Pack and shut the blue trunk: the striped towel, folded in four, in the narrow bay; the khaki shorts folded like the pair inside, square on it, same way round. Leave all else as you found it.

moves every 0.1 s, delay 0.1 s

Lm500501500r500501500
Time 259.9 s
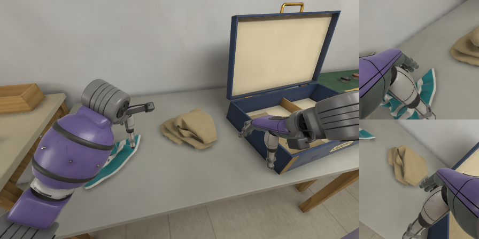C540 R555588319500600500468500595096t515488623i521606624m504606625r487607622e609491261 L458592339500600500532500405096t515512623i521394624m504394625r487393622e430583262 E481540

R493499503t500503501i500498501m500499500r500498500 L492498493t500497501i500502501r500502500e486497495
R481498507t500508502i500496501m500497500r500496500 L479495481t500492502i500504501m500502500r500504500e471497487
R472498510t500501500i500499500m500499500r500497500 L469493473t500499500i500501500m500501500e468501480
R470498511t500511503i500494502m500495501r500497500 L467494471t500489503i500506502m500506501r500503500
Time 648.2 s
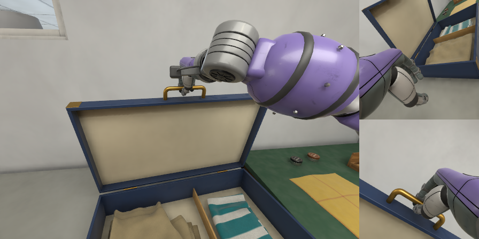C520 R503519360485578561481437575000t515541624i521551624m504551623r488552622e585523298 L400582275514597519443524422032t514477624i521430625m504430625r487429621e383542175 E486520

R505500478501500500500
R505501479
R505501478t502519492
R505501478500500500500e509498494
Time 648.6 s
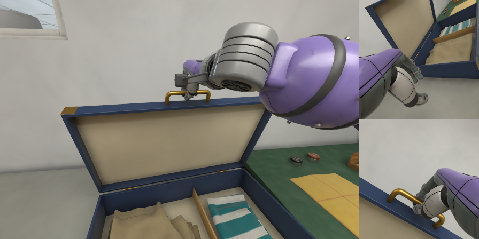C520 R505522351484577562481436574000t515541624i521551624m504551623r488552622e590525296 L400582275514597519443524422032t514477624i521430625m504430625r487429621e383542175 E486520

R505501479e509498494
R504501481e506499496
R504501482500501500500e504499497
R503501484501500500500e505498496
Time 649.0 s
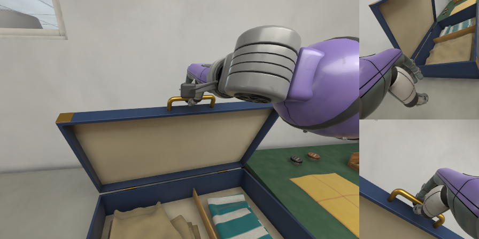C520 R507524344484576563482435574000t515541624i521551624m504551623r488552622e593525294 L400582275514597519443524422032t514477624i521430625m504430625r487429621e383542175 E486520

R503500487r500499499
R502499490500500500500
R501498492
R501497494
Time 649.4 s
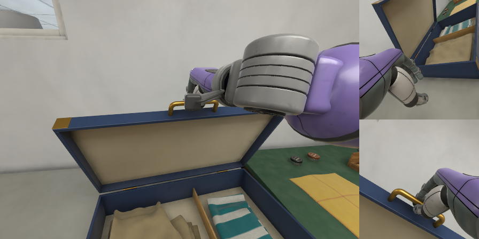C520 R508525340484575564482434573000t515541624i521551624m504551623r488552622e594525293 L400582275514597519443524422032t514477624i521430625m504430625r487429621e383542175 E486520

Rr500499500
Rt503519491
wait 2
R500496498
R500496499 B499500500
R499495500i499494497 B497500500
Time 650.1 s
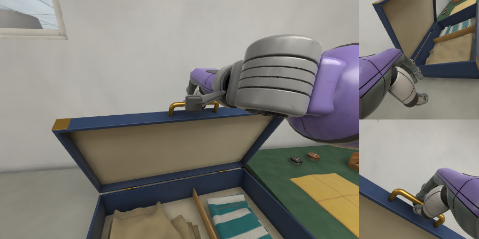C520 R508525340484576564482434573000t515541623i521551624m504551623r488552622e594525293 L400582275514597519443524422032t514477624i521430625m504430625r487429621e383542175 E486520

R499496501m500500501 B496500500
R499496502t503520492 B495500500
R499496503 B494500500
R499495504m500499499 B494500500
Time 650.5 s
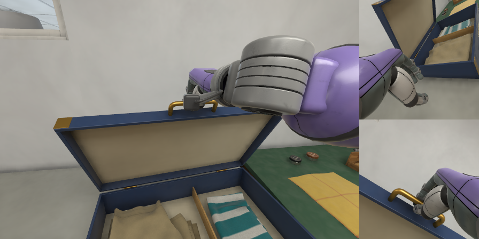C520 R508525342484576563482435573000t515541623i520552624m504551624r488552622e594525293 L400582275514597519443524422032t514477624i521430625m504430625r487429621e383542175 E486520

R498496505r500498499 B493500500
R498496506 B491500500
R498496506i500492497 B490500500
R498496507 B490500500
